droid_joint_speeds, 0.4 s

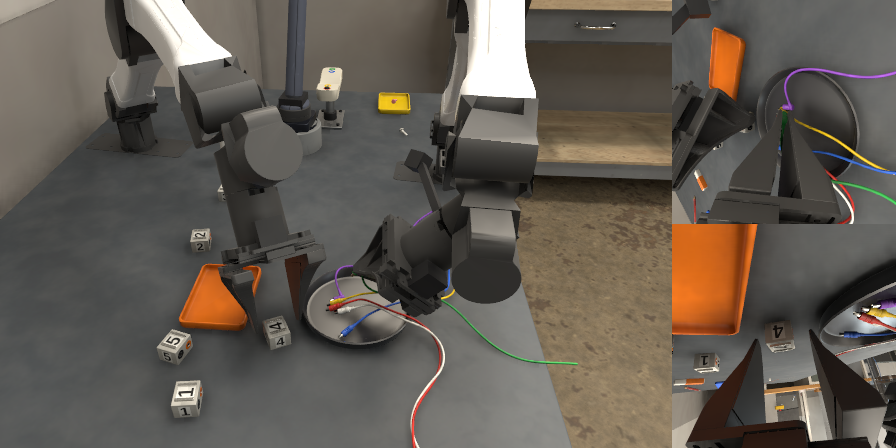R joints 45 52 56 36 95 7, 479 110 24, 47 35 -81, -59 81 0, 48. L joints -3 30 93 59 48 7, 404 199 54, 0 -67 -74, -19 73 -66, 5. Camera 897 274 464, -80 -17 -57, -21 98 -1

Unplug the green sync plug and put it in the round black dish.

[0.00, -0.09, 0.06, 0.09, 0.01, 0.00, 0.36, 0.00, 0.00, 0.00, 0.01, 0.02, -0.02, 1.00]
